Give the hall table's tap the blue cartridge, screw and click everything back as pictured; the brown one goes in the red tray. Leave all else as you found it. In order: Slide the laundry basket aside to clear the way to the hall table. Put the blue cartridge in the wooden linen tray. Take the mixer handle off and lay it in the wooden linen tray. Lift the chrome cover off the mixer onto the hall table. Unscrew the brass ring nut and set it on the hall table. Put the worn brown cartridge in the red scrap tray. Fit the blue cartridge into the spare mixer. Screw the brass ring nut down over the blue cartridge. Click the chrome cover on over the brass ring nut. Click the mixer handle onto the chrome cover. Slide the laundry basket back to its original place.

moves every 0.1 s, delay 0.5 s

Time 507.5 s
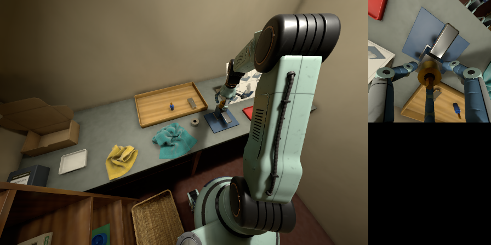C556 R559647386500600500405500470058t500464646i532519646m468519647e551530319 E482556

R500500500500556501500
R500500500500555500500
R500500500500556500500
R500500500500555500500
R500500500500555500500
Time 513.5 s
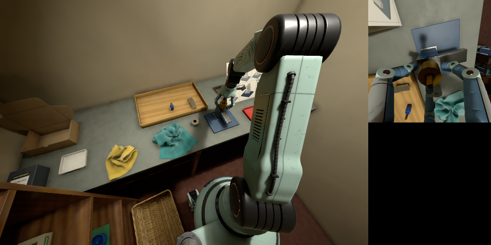C556 R559646386500600500467500406055t500464646i530518646m469517647e551530319 E482556

R500500500500549500500
R500500500500550500500
R500500500500550500500
R500500500500549500500
R500500500501549500500
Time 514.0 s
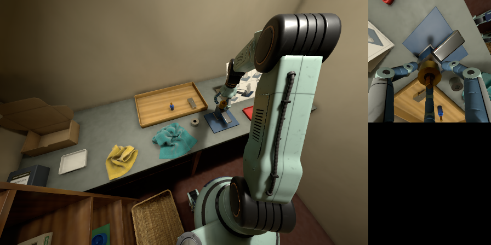C556 R559646386500600500417500444056t500464646i531518646m468518647e551530319 E482556

R500500500501550500500
R500500500500550500500
R500500500500549501500
R500500500500549501500t500502500i497498500m503498500
R500500500500549500500t500504500i496498500m504498500
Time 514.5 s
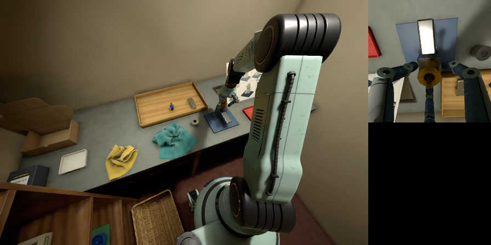C556 R559646386500600500405500532056t500464646i531518646m468518647e551530319 E482556

R500500500500549500500i496498500m505498500
R500500500500532500500t500504500i496498500m504498500
R500500500500513500500t500504500i496498500m504498500
R500500500i496498500m504497500
Rt500499501i496498500m500499500
